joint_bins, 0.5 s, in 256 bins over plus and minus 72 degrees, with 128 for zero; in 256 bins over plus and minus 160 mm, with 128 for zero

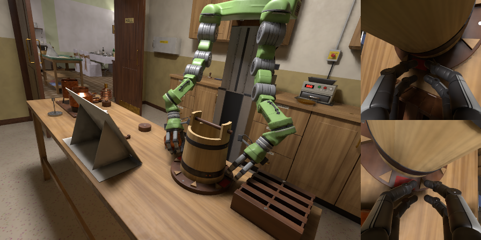R joints -21 13 36 28 45 -62 7, 595 100 57, 26 51 -82, 89 19 41, 13, tips 18 -15 147, 18 14 146, -18 14 146, -18 -15 147. L joints 36 1 34 49 62 -91 -9, 541 359 57, 44 -36 -82, -90 -19 -40, 12, tips 18 14 146, 18 -14 146, -18 -14 147, -18 14 147. Torso joints 771. Base. Camera 1152 587 484, -71 -62 -35, -68 72 11

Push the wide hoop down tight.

127 128 127 128 128 129 128 26 128 128 128 128 128 128 128 128 128 128 128 128 128 128 128 128 128 129 128 26 128 128 128 128 128 128 128 128 128 128 128 128 128 128 128 128
